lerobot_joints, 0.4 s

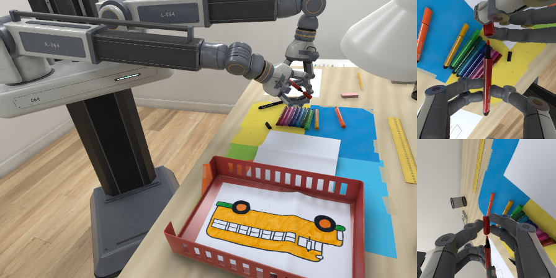R joints -55 81 268 34 -34 137, 477 586 120, 17 79 -58, -12 -57 -81, 8, tips 0 -13 145, 12 12 146, -12 12 146. L joints 55 88 174 6 -99 25, 384 605 109, -3 -22 -98, -19 -96 22, 6, tips 0 12 129, 12 -11 130, -12 -10 130. Torso joints 600. Camera 1088 67 496, -80 26 -55, 38 92 -12
{"right_j1.pos": -55.5, "right_j2.pos": 81.1, "right_j3.pos": 268.5, "right_j4.pos": 34.3, "right_j5.pos": -33.8, "right_j6.pos": 136.6, "right_grip.pos": 6, "right_thumb_x.pos": 0.0, "right_thumb_y.pos": -13.0, "right_thumb_z.pos": 144.8, "right_index_x.pos": 11.5, "right_index_y.pos": 12.3, "right_index_z.pos": 146.1, "right_middle_x.pos": -11.5, "right_middle_y.pos": 12.0, "right_middle_z.pos": 146.3, "left_j1.pos": 54.8, "left_j2.pos": 88.0, "left_j3.pos": 174.3, "left_j4.pos": 5.5, "left_j5.pos": -99.2, "left_j6.pos": 24.5, "left_grip.pos": 5, "left_thumb_x.pos": 0.0, "left_thumb_y.pos": 12.4, "left_thumb_z.pos": 128.9, "left_index_x.pos": 11.5, "left_index_y.pos": -10.9, "left_index_z.pos": 130.1, "left_middle_x.pos": -11.5, "left_middle_y.pos": -10.4, "left_middle_z.pos": 129.7, "t1.pos": 600.3}

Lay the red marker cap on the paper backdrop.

{"right_j1.pos": -55.3, "right_j2.pos": 81.1, "right_j3.pos": 268.6, "right_j4.pos": 34.1, "right_j5.pos": -34.1, "right_j6.pos": 136.6, "right_grip.pos": 0, "right_thumb_x.pos": 0.0, "right_thumb_y.pos": -6.5, "right_thumb_z.pos": 142.4, "right_index_x.pos": 11.5, "right_index_y.pos": 7.4, "right_index_z.pos": 144.2, "right_middle_x.pos": -11.5, "right_middle_y.pos": 6.2, "right_middle_z.pos": 144.4, "left_j1.pos": 55.3, "left_j2.pos": 88.0, "left_j3.pos": 173.4, "left_j4.pos": 5.4, "left_j5.pos": -99.3, "left_j6.pos": 24.1, "left_grip.pos": 0, "left_thumb_x.pos": 0.0, "left_thumb_y.pos": 2.7, "left_thumb_z.pos": 123.7, "left_index_x.pos": 11.5, "left_index_y.pos": 1.0, "left_index_z.pos": 122.5, "left_middle_x.pos": -11.5, "left_middle_y.pos": -0.4, "left_middle_z.pos": 123.2, "t1.pos": 600.3}
